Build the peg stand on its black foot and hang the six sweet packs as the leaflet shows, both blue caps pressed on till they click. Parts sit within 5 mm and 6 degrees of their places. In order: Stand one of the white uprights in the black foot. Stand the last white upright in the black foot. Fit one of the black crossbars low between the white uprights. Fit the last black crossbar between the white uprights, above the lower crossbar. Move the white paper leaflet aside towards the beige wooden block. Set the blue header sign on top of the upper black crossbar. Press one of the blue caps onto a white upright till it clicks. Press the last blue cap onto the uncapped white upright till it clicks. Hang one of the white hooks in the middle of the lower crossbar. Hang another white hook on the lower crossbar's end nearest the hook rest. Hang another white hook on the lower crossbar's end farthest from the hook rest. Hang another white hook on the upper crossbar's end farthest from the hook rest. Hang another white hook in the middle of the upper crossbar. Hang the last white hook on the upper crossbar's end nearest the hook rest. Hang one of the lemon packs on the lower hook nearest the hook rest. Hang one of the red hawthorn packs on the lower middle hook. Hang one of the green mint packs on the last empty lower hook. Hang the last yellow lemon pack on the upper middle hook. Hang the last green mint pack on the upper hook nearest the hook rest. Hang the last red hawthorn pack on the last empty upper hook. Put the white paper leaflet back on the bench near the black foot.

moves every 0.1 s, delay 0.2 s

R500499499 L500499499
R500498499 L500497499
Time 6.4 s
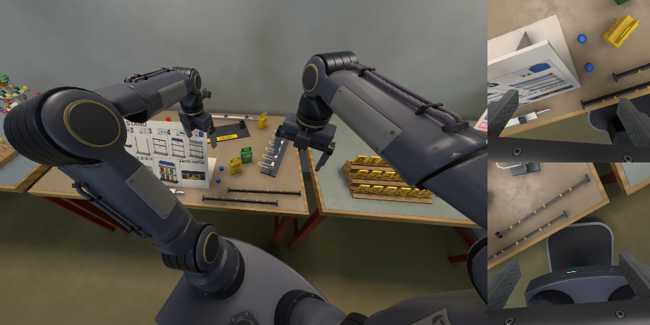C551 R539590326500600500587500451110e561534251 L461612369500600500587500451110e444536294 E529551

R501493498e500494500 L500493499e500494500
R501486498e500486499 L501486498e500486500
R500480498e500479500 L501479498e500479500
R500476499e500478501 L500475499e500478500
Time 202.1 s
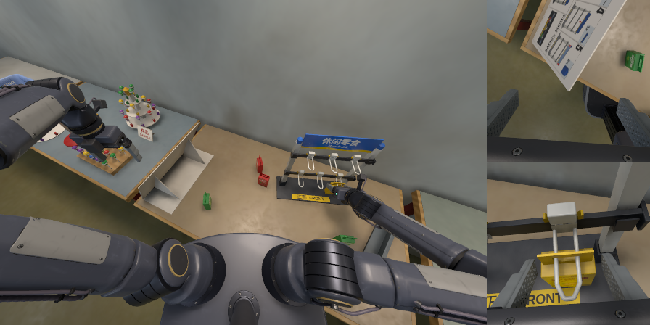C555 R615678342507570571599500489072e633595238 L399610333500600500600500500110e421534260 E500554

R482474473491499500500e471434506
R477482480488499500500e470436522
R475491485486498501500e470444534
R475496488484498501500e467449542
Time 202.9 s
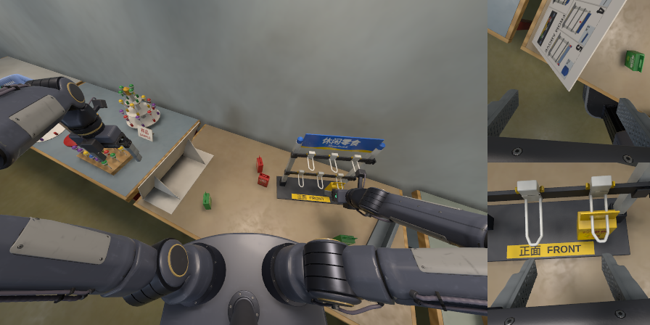C555 R601665326505587549600498493072e611553250 L399610333500600500600500500110e421534259 E500554

R464504482479498502500
R464503482478498502500
R463501482477497502500
R470500485481497502500
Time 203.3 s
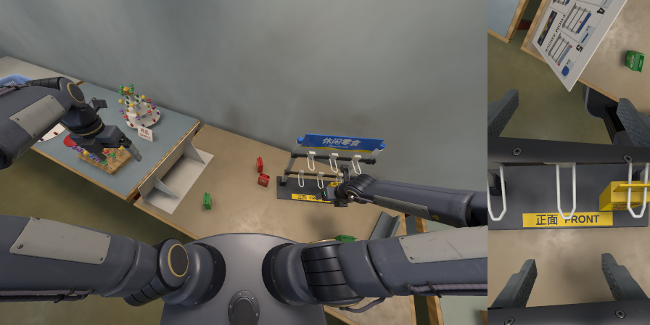C555 R589665321503597525600498496072e606548259 L399610333500600500600500500110e421534260 E500554

R484500491
hold
hold
R500499500500500500500
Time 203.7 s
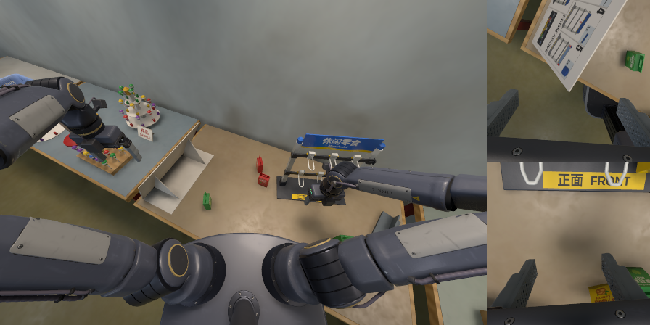C555 R578665315501600501600499500072e611553267 L399610333500600500600500500110e421534259 E500554

R500499500
hold
B500502500
B499510500
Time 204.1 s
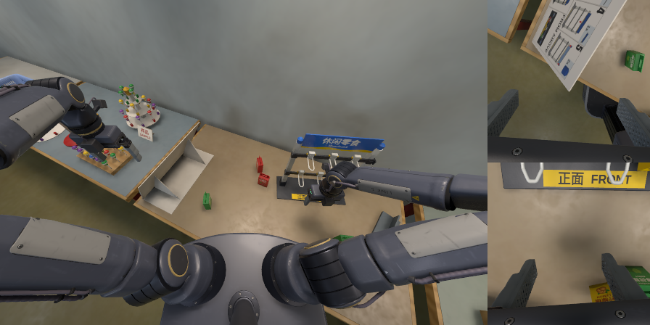C555 R577665315501600500600499500072e611554268 L399610333500600500600500500110e421534259 E500554

B497523500
B495537500
B493548500
B492556500
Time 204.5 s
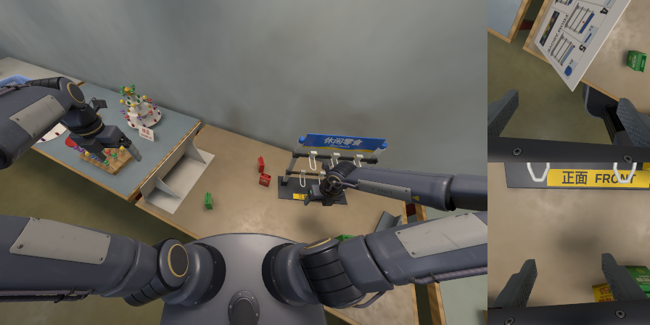C555 R577665315500600501600500500072e609553267 L399610333500600500600500500110e420534259 E500554

B492561500
B491566500
B491565501
B491563501
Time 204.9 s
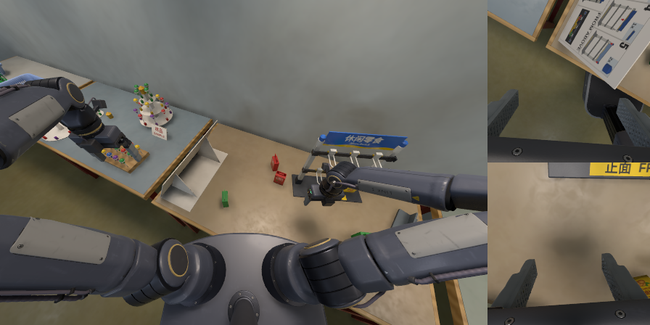C555 R577665315500600501600500500072e610553267 L399610333500600500600500500110e420534259 E500554

B493558500
B494550500
B495539500
B496527500
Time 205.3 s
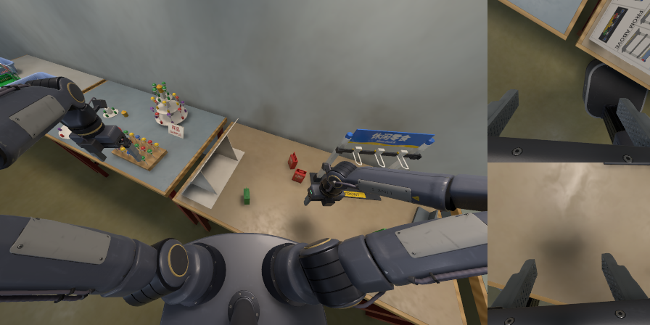C555 R577665315501600501600499500072e611553268 L399610333500600500600500500110e422534260 E500554

B498513500
hold
hold
hold
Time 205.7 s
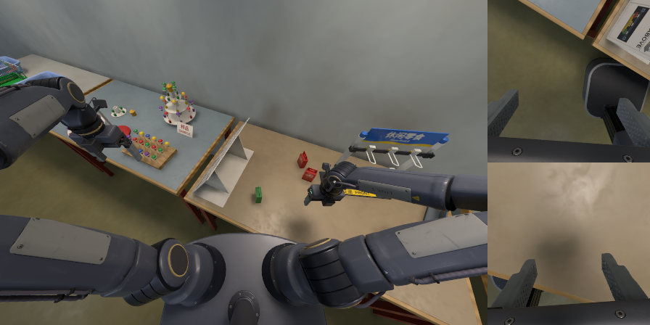C555 R578665315501600501600499500072e612554268 L400610333500600500600500500110e422534260 E500554

hold
hold
hold
hold
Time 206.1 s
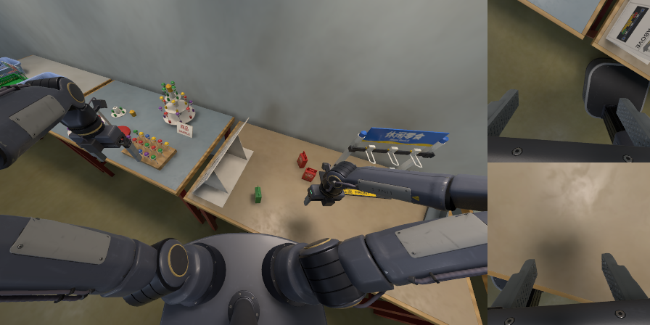C555 R577665315501600501600499500072e611554267 L399610333500600500600500500110e421534259 E500554

R501502505504501499512
R502505512508503498500
R505509523515507497500
R508512531521509495500
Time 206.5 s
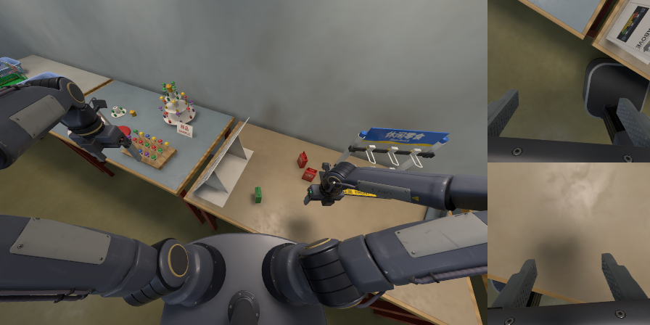C555 R578666317502600504600498499072e611553268 L399610333500600500600500500110e421534259 E500554

R507512534523509495500e501508521
R506512533523509495500
R507512534523509495500
R509513540527511495500e536561523
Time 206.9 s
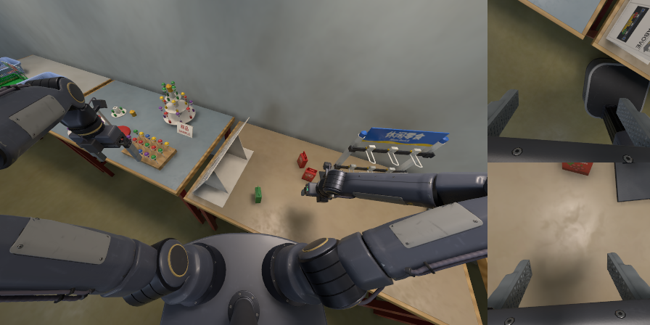C555 R580670327509596527599494488084e611556274 L399610333500600500600500500110e421534259 E500554

R510512543530512494500e537578525
R510512544531512494500e529585527
R509509538527511494500e517576524
R506506526520509496500
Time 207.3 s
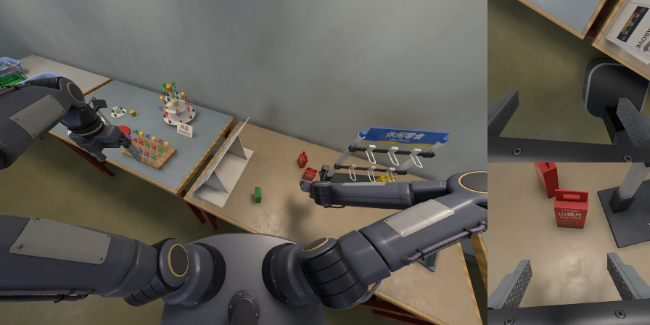C555 R584676346523576561595495469084e623577283 L399610333500600500600500500110e421534259 E500554

R504503516513506497500
R503501507507503498500
hold
hold
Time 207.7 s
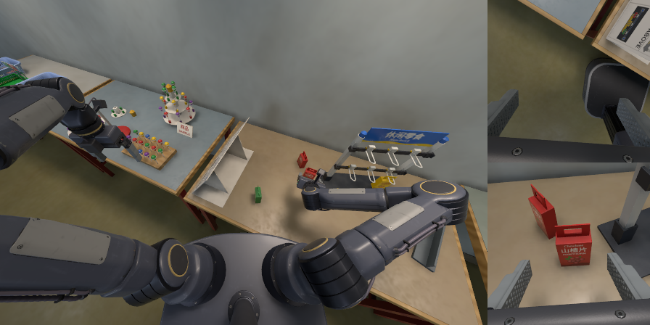C555 R586679356534557574591500459084e627601291 L399610333500600500600500500110e421534259 E500554

hold
R503502502
R507506506499500500497
R511510512
R512513516500501500500
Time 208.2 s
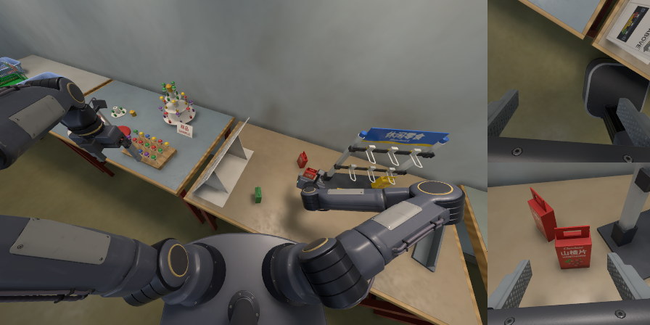C555 R587679356534557575591500458084e627602291 L399610333500600500600500500110e421534259 E500554

R511515519
R509516519500500500497e499513505
R509515518e499512504
R508513517500500500497e499511504
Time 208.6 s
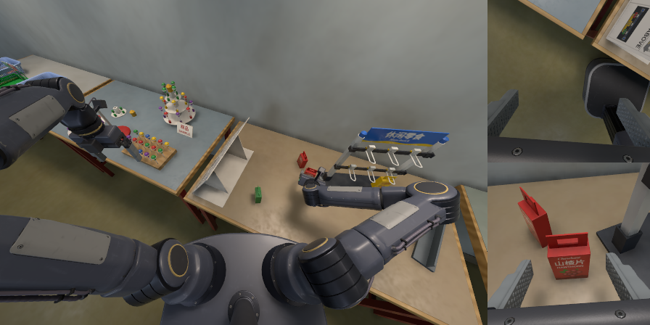C555 R591685363535557574591499458081e627605293 L399610333500600500600500500110e421534259 E500554

R506509512
R503506508500500501497
hold
R500500500500500500497
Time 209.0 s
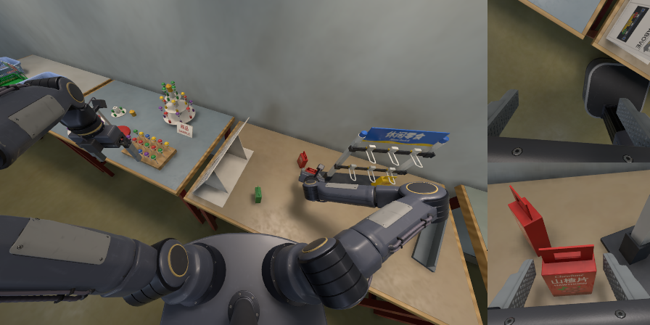C555 R594690370535557574591499458075e627609294 L399610332500600500600500500110e421534259 E500554

hold
R500499499500500500497
hold
R500499499500500500497
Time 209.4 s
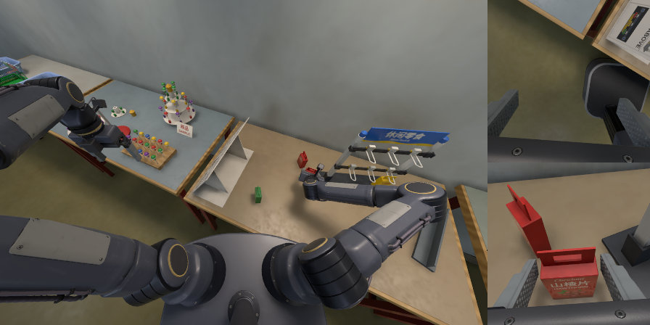C555 R595691371535557574591500458069e626609295 L399610332500600500600500500110e421534259 E500554

hold
R500499499500500500497
hold
R500499499500500500497
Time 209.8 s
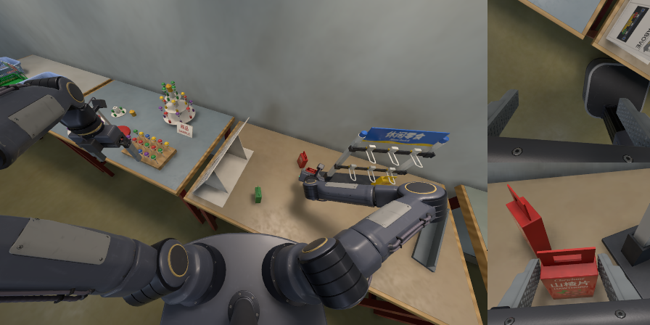C555 R595691371535558574591500458063e626609294 L399610332500600500600500500110e421534259 E500554

hold
R500499500500500500497
hold
R500499499501500500497
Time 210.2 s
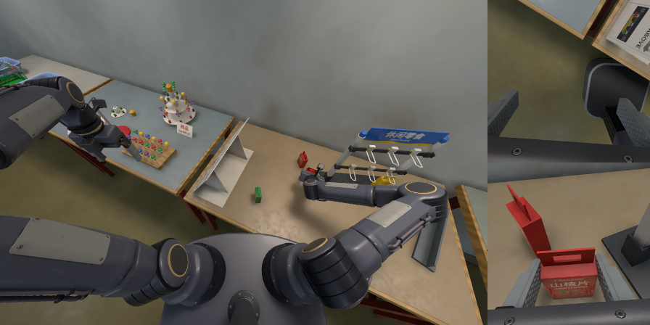C555 R595691371535558574591500458057e626609294 L399610332500600500600500500110e421534259 E500554

hold
R500500499
hold
hold
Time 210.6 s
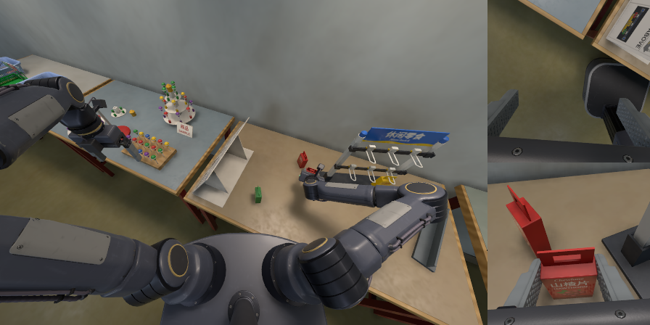C555 R595691371535557574591500458055e627609294 L399610332500600500600500500110e421534259 E500554

R500496499
R500491499500500500500
R500483500
R501479497
R511482487500498500500e507479481
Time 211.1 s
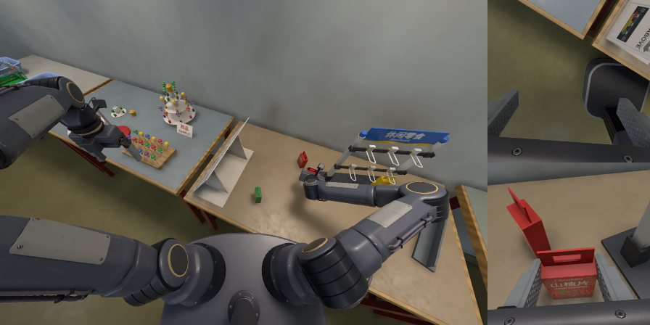C555 R595690371535557574591500458055e626608294 L399610333500600500600500500110e421534259 E500554

R523487475500495500500e513479463
R534493465500493500500e517478447
R539497460500492500500
R544497459500492500500
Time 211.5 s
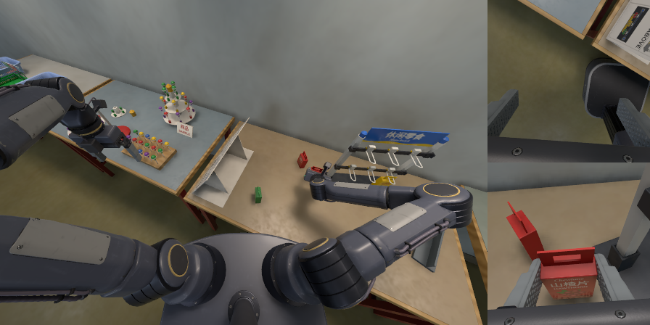C555 R600683366532558575592500461055e629599286 L399610332500600500600500500110e421534259 E500554

R546496461500492500500
R546494465501492500500
R548493468501492500500e498497433
R550494475500493499500e497509437
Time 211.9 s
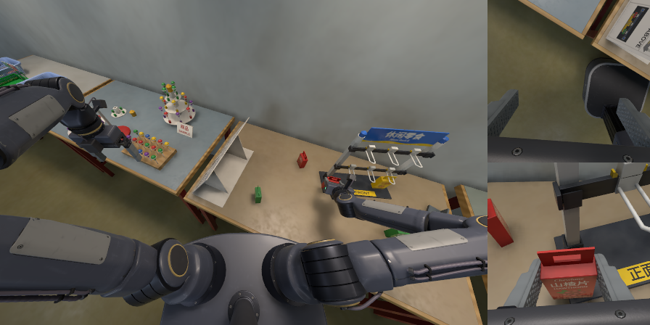C555 R614682352525558578595500470055e633590261 L399610333500600500600500500110e421534259 E500554

R552495482500493499500e496523443
R555495490501493500500
R553495496501493500500
R543497499500495500500
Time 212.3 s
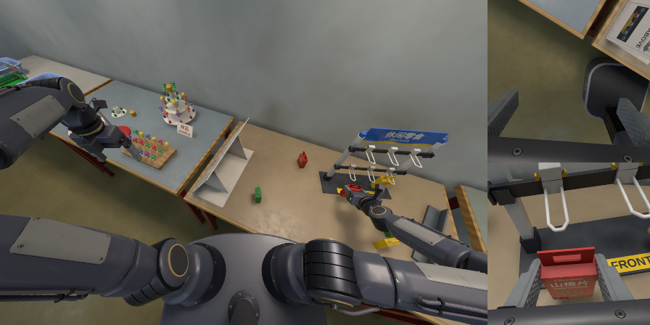C555 R635680341517557580598499480055e632593236 L399610333500600500600500500110e421535260 E500554

R528498500500497500500
R512498501
R503499500
hold
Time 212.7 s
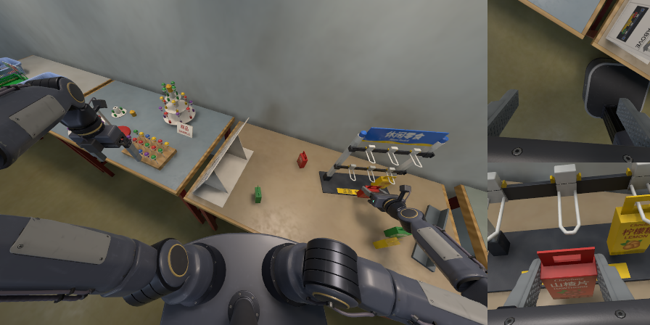C555 R655678339509557582599499489055e631608225 L399610333500600500600500500110e421534260 E500554

R499499500
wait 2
R499498500
R499498501
hold
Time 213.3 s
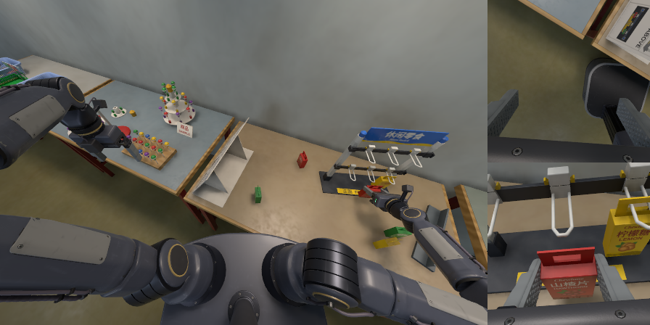C555 R656678340509557582599500489055e631609225 L399610333500600500600500500110e421534260 E500554

R499499500
R499499499
R499499499500499500500
R499499501
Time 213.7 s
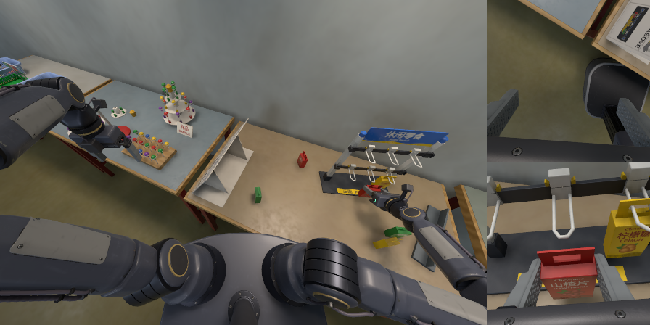C555 R656678340509557582599500489055e631609225 L399610333500600500600500500110e421534260 E500554

R499499505
R498498510499500500500
R499498512
R499498513
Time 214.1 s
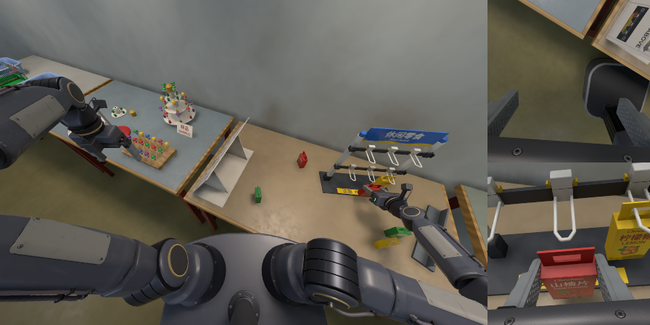C555 R656678341508557582600500490055e631609226 L399610333500600500600500500110e421534260 E500554

R500500513
R501500513
R501500513
R500499514
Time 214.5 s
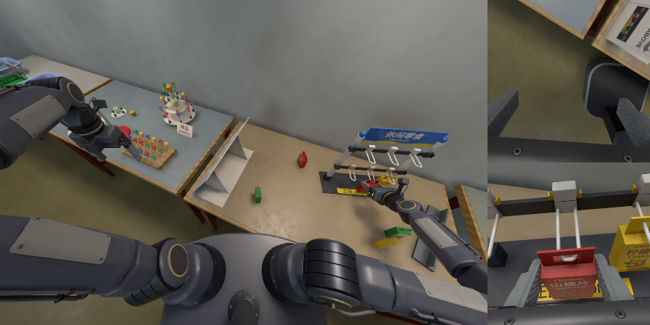C555 R656678347508558581599500490055e633607232 L399610333500600500600500500110e421534260 E500554

R501499514
R501500512
R500501507
R499501503
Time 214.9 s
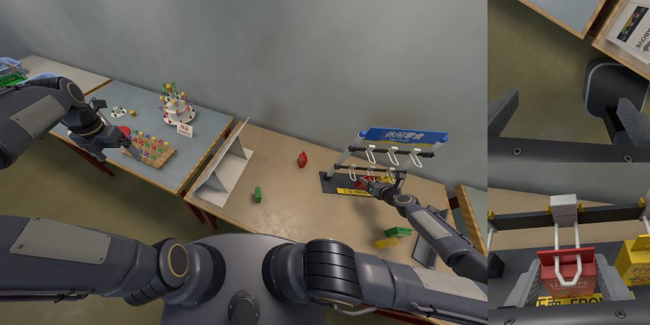C555 R657678353508558581600500490055e634607238 L399610333500600500600500500110e421534259 E500554

hold
R499499500
hold
hold
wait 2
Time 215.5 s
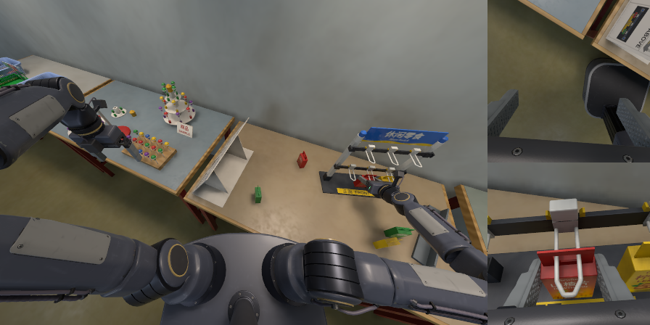C555 R657679355508558581599500490055e635607240 L399610333500600500600500500110e421534260 E500554

R500499498
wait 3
R499499500500500500517
hold
hold
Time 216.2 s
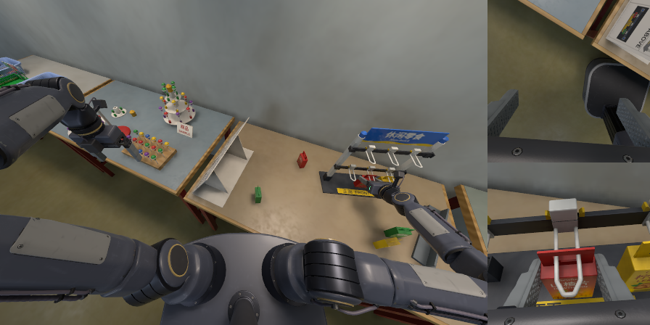C555 R657679354508558581599500490055e635608240 L399610333500600500600500500110e421534260 E500554

hold
hold
hold
R499497496
R499494492
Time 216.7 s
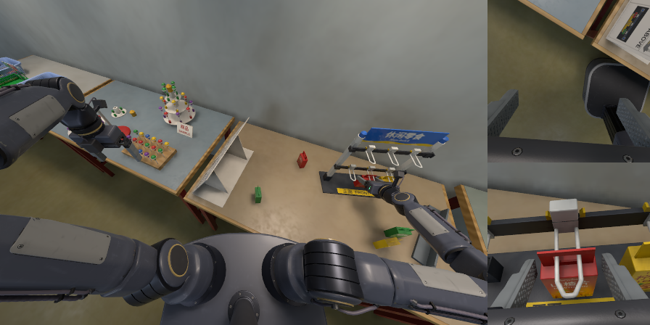C555 R657679354508558581599500490072e635607240 L399610333500600500600500500110e421534260 E500554

R498489485
R497483477
R493477472499498499500
R486472471498496499500
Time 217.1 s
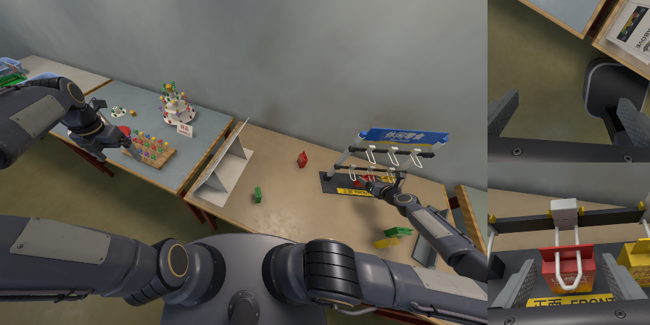C555 R656677351508558581599500490072e634606237 L399610333500600500600500500110e421534259 E500554

R474467474497491498512
R462463477495487497500
R453461481493483496500
R449462484492482496500
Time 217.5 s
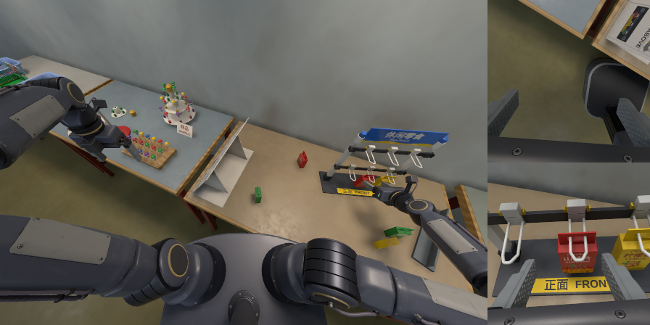C555 R651666340505560580600498496072e629596226 L399610333500600500600500500110e421534260 E500554

R447468489493481497500
R445473493493480497500
R444481497494479498500
R442487502495478498500
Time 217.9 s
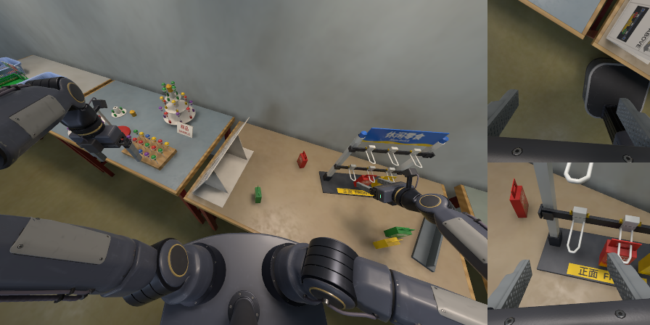C555 R631651334490568573598493520084e622580221 L399610333500600500600500500110e421534260 E500554

R441495507495477499500e507497520
R440501512495477499500e512500530
R439508515496477499500e516504540
R439512517497477499500e517507548
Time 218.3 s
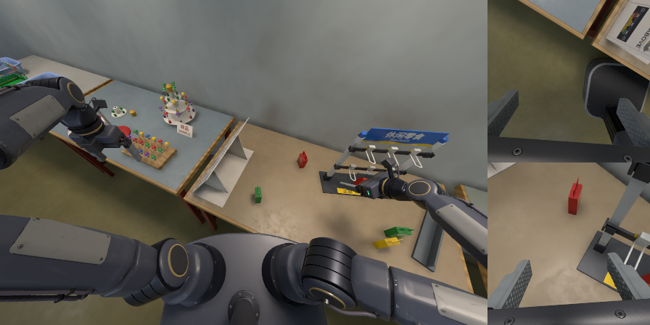C555 R608646334471574561587493549084e621574226 L399610333500600500600500500110e421534260 E500554

R440516516497477500500
R439519514497476501500
R439522510498475502500
R440524506499474503500
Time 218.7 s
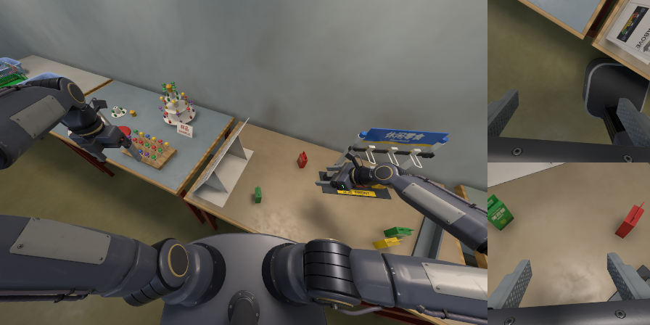C555 R582651341455578544566495575084e628577245 L399610333500600500600500500110e421534260 E500554

R443526500499475503500
R443528496500474504500e502544553
R445530492501474505500
R447531489501475506500
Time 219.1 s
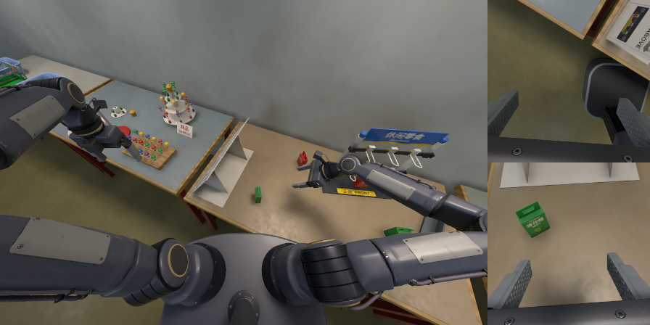C555 R561660344441577526539499592084e632589268 L399610333500600500600500500110e421534259 E500554

R456527489501479505500
R470519492500485504500
R484510495500492502500
R493503497500497501500
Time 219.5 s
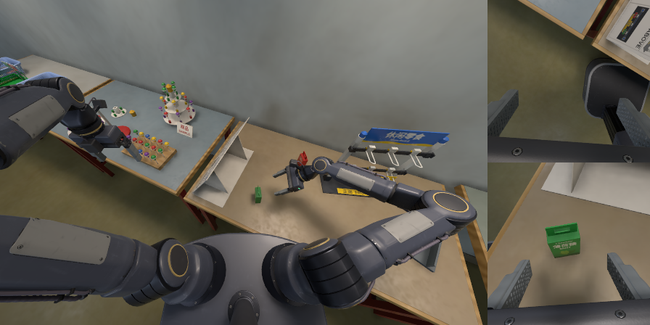C555 R536674340430571500500500600084e630608287 L399610333500600500600500500110e421534259 E500554

hold
hold
hold
hold
